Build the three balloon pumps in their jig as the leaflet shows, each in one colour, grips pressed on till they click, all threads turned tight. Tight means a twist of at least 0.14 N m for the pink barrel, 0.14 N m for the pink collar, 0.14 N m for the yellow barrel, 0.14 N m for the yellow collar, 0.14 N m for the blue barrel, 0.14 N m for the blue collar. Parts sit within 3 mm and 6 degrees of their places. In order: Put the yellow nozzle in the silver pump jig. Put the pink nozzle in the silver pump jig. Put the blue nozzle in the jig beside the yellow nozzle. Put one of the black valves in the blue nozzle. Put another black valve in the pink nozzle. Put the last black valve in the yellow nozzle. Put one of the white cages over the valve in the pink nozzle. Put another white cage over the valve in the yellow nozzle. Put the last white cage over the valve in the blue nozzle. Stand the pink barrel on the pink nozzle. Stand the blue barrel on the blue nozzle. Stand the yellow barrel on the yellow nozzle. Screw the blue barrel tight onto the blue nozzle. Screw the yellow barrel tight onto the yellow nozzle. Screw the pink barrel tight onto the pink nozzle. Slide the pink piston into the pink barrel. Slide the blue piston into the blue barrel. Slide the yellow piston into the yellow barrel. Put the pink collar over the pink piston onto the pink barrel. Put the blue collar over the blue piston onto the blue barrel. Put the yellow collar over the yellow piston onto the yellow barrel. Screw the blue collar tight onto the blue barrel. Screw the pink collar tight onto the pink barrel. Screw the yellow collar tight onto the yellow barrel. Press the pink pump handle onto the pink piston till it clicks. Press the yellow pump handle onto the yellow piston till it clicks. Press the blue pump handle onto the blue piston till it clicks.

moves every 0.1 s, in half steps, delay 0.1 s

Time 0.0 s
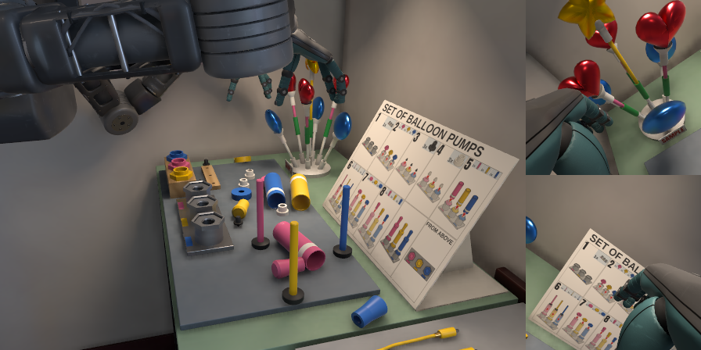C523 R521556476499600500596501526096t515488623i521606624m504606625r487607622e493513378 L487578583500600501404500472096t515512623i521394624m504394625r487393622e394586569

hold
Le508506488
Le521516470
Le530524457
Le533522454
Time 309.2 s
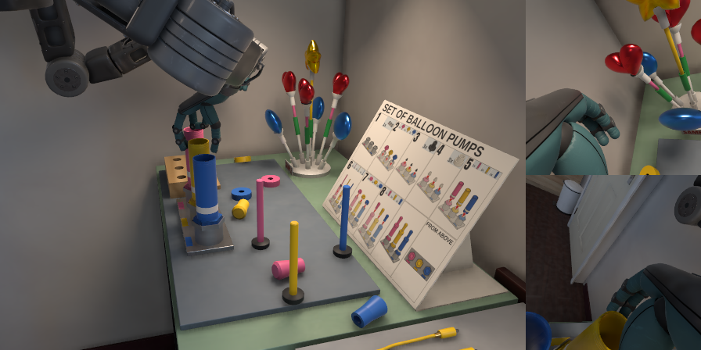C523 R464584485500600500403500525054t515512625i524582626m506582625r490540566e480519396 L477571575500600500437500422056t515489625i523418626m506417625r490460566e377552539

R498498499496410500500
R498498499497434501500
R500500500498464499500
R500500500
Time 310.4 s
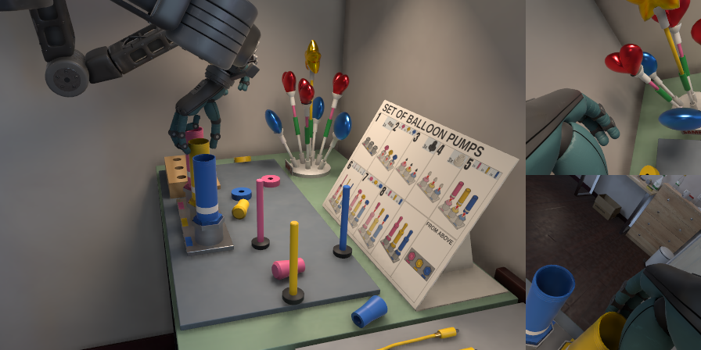C523 R464583485500600499409500458042t516518625i524574626m506575625r490540566e481515414 L477571575500600500437500422056t515489625i523418626m506417625r490460566e377552539

Rt500501500i500499500m500499500
Rt500509498i500496499m500497499r500500499
Rt501517497i499493498m500494498r500500497
Rt501520496i499490498m500491497
Rr500500497
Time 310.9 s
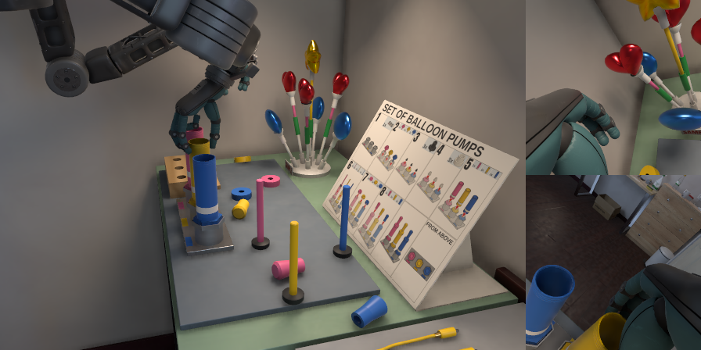C523 R464583485500600499409500458039t515519624i524573625m506574625r490540564e481515414 L477571575500600500437500422056t515489625i523418626m506417625r490460566e377552539

R500500500500516500500t501518496i499490498r500500497
R500500500500536500500t501514498i499492499m500493499e503504470
R501500498502566501500r500500497
R500502500502590501500
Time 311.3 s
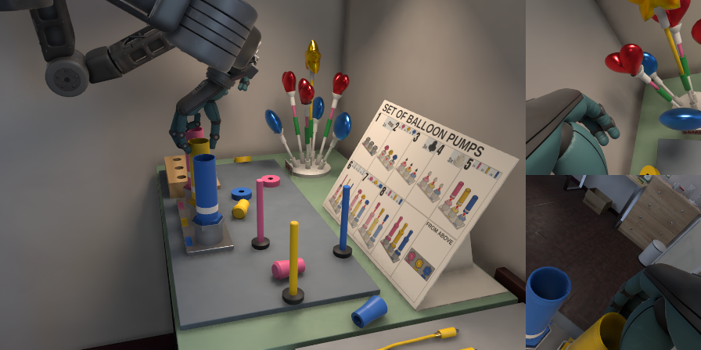C523 R464583485500600499404500474039t515519624i524573625m507573625r490540560e481517409 L477571575500600500437500422056t515489625i523418626m506417625r490460566e377553539

R501502498501606503500t502515497m499492498r500501497
R500502500501610503500t503517496i499491498m499491497e485516399
R500502500502612501500t503519496i499490498m499490497
R500502500502610501500t503520496r500501499
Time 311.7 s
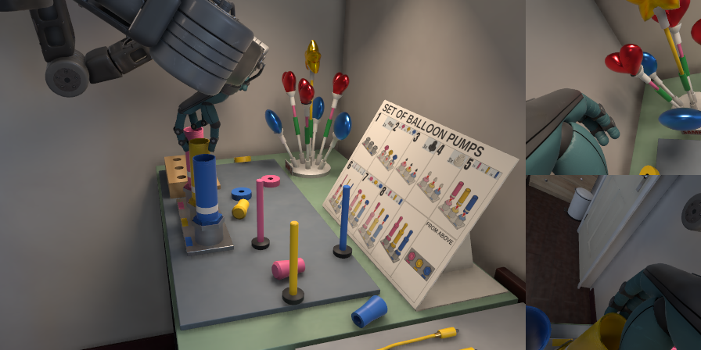C523 R464584485500600499411500545038t515519624i524572626m506573625r490541557e478520389 L477571575500600500437500422056t515489625i523418626m506417625r490460566e377552539

R500502500502608501500
R500502500504606502500r500501499e446536425
R500502500504604502500
R498502499502602501500e424556454
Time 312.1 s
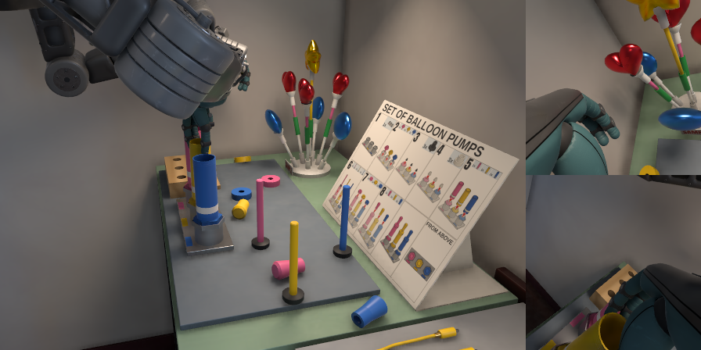C523 R464584485499600500465500594038t516519624i524572626m506573625r490542556e469526374 L478571575500600500437500422056t515489625i523418626m506417625r490460566e377552539

R500502500502602501500
R499502502502608501500
R499502502503610499500
R501502503501612498500
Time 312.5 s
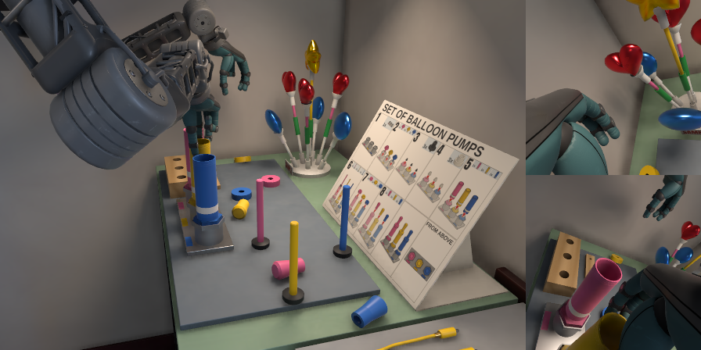C523 R464585485498600500536500593038t516519624i524572626m506573625r490542556e451539372 L477571575500600500437500422056t515489625i523418626m506417625r490460566e377552539

R502502501500612500500e401566561
R502502501500612500500
R503502499500602500500
R500502500498586499500e436530578
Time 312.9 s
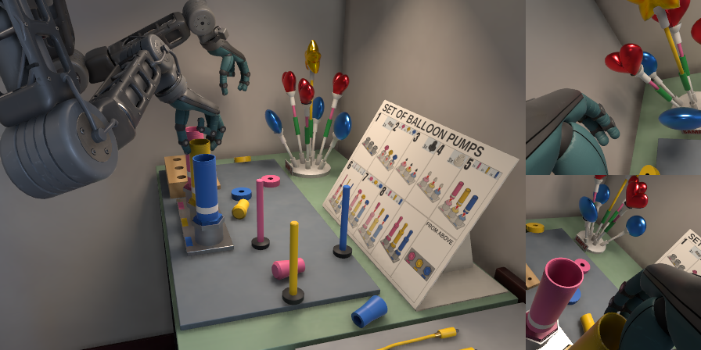C523 R464585485499600501591501542038t516519624i524572626m506573625r490542556e432551386 L477571575500600500437500422056t515489625i523418626m506417625r490460566e377552539

R500502500498560499500
R500500500497530496500
Rt502517496i498491498m500492497r500501500
Rt501514497i498493498m500493498
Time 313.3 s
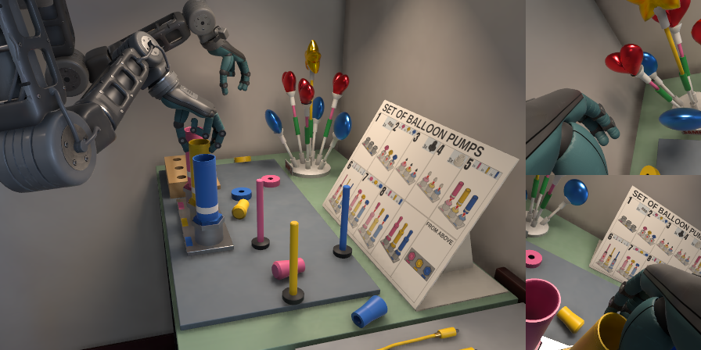C523 R463585485500600501600500509038t516519624i524572626m506573625r490542556e427553393 L477571575500600500437500422056t515489625i523418626m506417625r490460566e377552539

R502500501500500500500
hold
Rm500494498
R500500500t501511498i500495499m500495498
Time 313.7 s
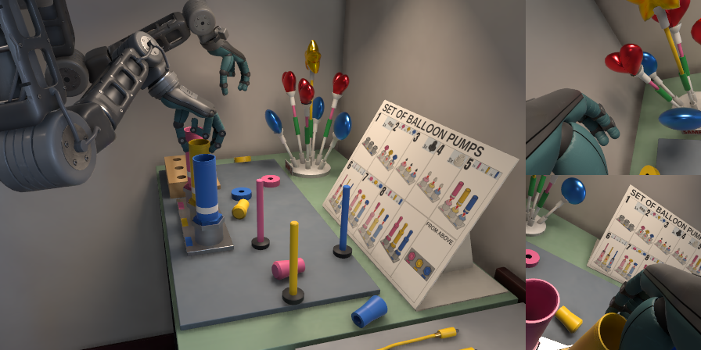C523 R463585485500600501600500508039t515519624i523572625m506573625r490543556e427553393 L477571575500600500437500422056t515489625i523418626m506417625r490460566e377552539

R500500500501498498500t500504500i500498500m500498500
R500500500501494498500t500499500i500501500m500501500
R500500500500482500500t500497500i500503500m500503500
R500500500498464499500t500495500i500505500m500505500
R502500501499434497500t500493500i500508500m500508500r500498504e552478439
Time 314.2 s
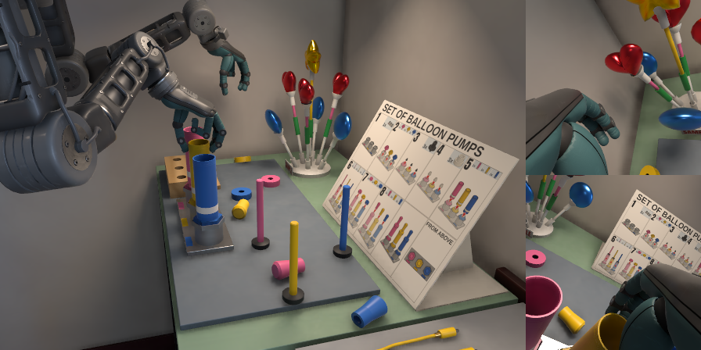C523 R463585485500600500598500521045t515515624i523576625m506576625r490543556e429552390 L477571575500600500437500422056t515489625i523418626m506417625r490460566e377552539

R500500500499406497500t500496500i500506500m500506500r500499505
R502500496500392500500t500499500r500499505
R501500498500388500500r500499505
R500498500500388500500r500499505
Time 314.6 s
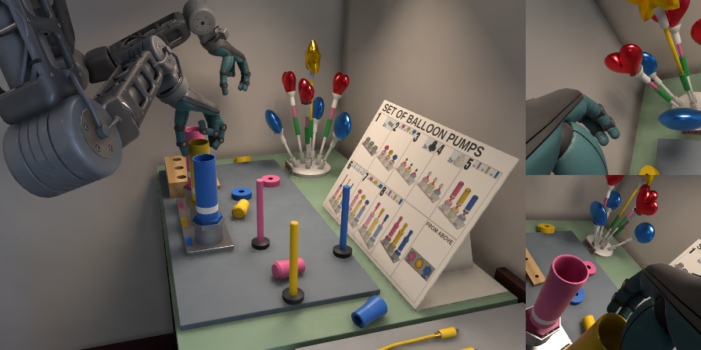C523 R464585485500600500569500572055t515512624i523581625m506582625r490542561e441546378 L477571575500600500437500422056t515489625i523418626m506417625r490460566e377552539

R500500500500390500500r500499504
R502500501500392500500
R502498501499396502500
R502498501499398502500
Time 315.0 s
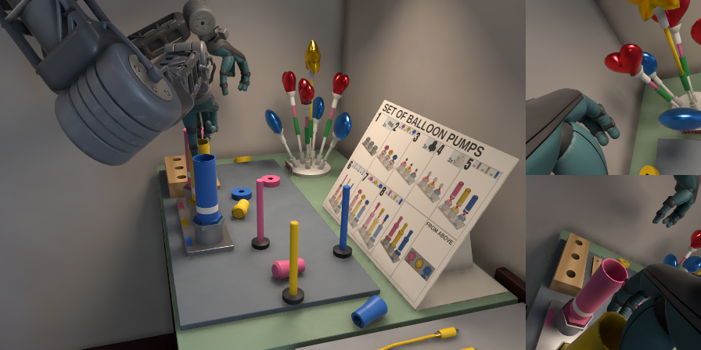C523 R464585485501600499491501600055t515512624i523581625m506582625r490540566e465529372 L477571575500600500437500422056t515489625i523418626m506417625r490460566e377552539

R502498501499400502500
R500500500499396502500
R499498502499392502500
R498498504499390502500
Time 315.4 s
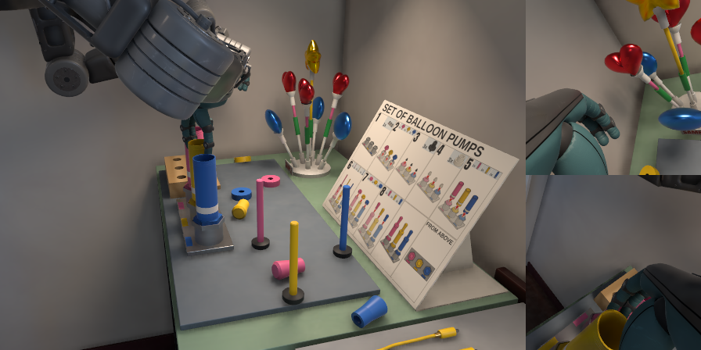C523 R465584485500600499428501569055t515512624i523581625m506582625r490540566e476522384 L477571575500600500437500422056t515489625i523418626m506417625r490460566e377552539

R499498502500388500500
R497500501498388499500
R497500501498388499500
R499498502497398501500
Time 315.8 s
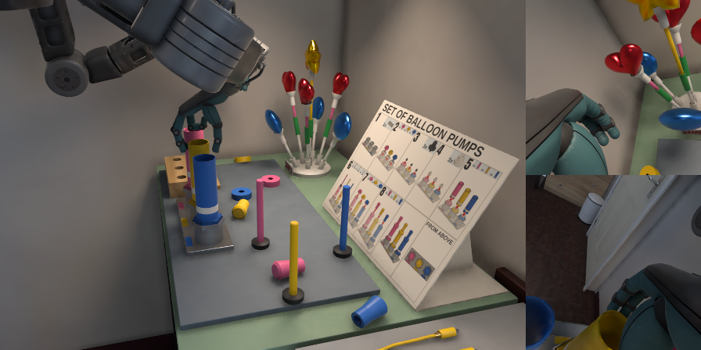C523 R464584485500600500400500509055t515512624i523581625m506582625r490540566e480519398 L477571575500600500437500422056t515489625i523418626m506417625r490460566e377552539

R500498500497414501500
R500498500498444499500
R500500500498474499500
hold
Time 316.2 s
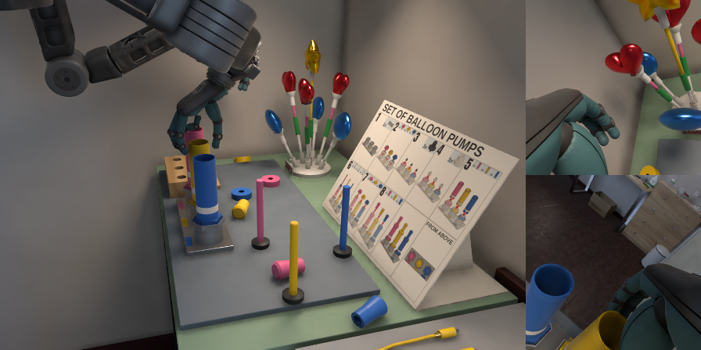C523 R464584485499600500409499458055t515512624i523581625m506582625r490540566e481516414 L477571575500600500437500422056t515489625i523418626m506417625r490460566e377552539

hold
Rt500501500i500499500m500499500
Rt500505500i500495500m500495500
hold
Rt500505500i500495500m500495500
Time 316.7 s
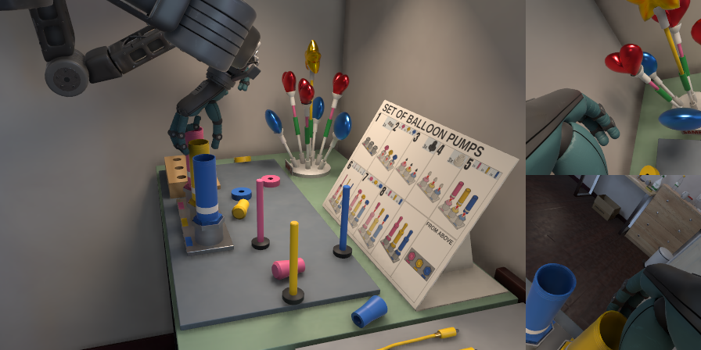C523 R464584485500600499409499458049t515515624i523579625m506579625r490540566e480516414 L477571575500600500437500422056t515489625i523418626m506417625r490460566e377552539

Rt500504500i500495500m500495500
Rt500504500i500495500m500495500
Rt500504500i500495500m500495500
Ri500498499m500498499
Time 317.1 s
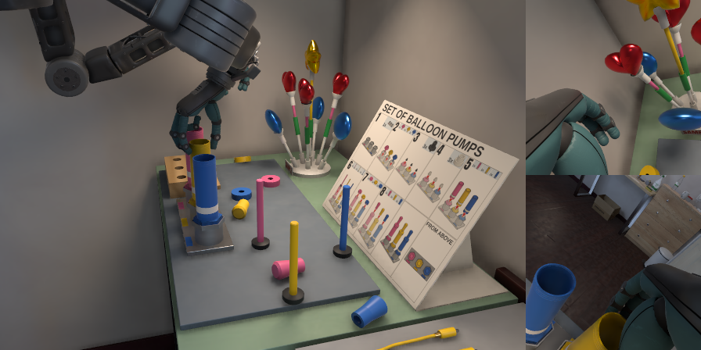C523 R464584485499600499409499458040t515518625i524573626m506573626r490540566e480516414 L477571575500600500437500422056t515489625i523418626m506417625r490460566e377552539

Rt501512498i500496499m500496498r500500498
Rt501519496i499493498m500493497r500500497
Rt501519496i499492499m500492498r500500497
R498500499500512500500t501519496i499490499m500490498r500500497
R500500500500532500500r500500497
